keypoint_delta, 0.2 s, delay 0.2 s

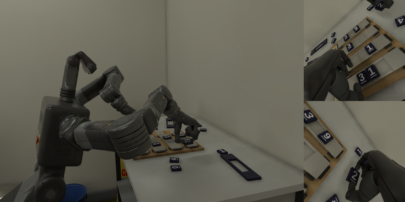R 134 345 884, 8 98 -20, 92 0 38, 19, tips 17 23 107, 17 69 108, 7 45 63, -10 42 56, -22 42 51. L -82 344 1022, 0 100 0, -97 0 -26, 27, tips 16 -17 107, 16 -75 107, 6 -43 74, -10 -40 66, -21 -39 59. Base. Camera 404, -1 19 98, 100 3 0

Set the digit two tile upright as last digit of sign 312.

R499500501515499506487499494t501511496i502488495m500500500r500500500l501499501 L499500501t500501500i500500500m500500499r500500500l500500500 B503488462
